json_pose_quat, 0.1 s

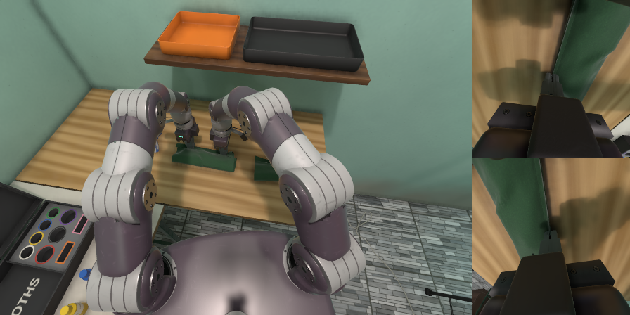R 503 -5 781, 0 1 -100, 96 -27 0, 2. L 548 130 780, -1 0 -100, -96 27 1, 2. Base. Head -6 56. Camera 14 -6 1461, 55 -6 -83, -10 -100 0
{"right": {"position": [0.503, -0.005, 0.781], "rotation": [0.002, -0.796, -0.605, -0.003], "gripper": 0.002}, "left": {"position": [0.548, 0.130, 0.780], "rotation": [0.006, 0.606, -0.796, -0.003], "gripper": 0.002}, "base": [0.000, 0.000, 0.000], "head": [-0.099, 0.980]}

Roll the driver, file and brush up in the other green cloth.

{"right": {"position": [0.503, -0.006, 0.778], "rotation": [0.002, -0.795, -0.607, -0.003], "gripper": 0.000}, "left": {"position": [0.549, 0.130, 0.779], "rotation": [0.005, 0.606, -0.796, -0.003]}, "head": [-0.097, 0.979]}
